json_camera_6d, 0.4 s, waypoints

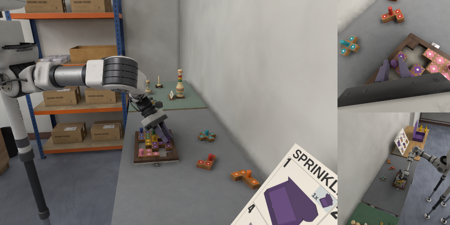R -6 111 985, 57 82 -6, -53 31 -79, 26. Base. Camera 507, -1 -93 -36
{"arm": {"position": [-0.006, 0.111, 0.985], "rotation": [0.632, -0.478, -0.611, -0.529, 0.310, -0.790], "gripper": 0.026}, "base": [0.000, 0.000, 0.000]}

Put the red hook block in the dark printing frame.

{"arm": {"position": [-0.001, 0.082, 0.969], "rotation": [0.635, -0.480, -0.605, -0.521, 0.312, -0.794], "gripper": 0.026}, "base": [0.000, 0.000, 0.000]}
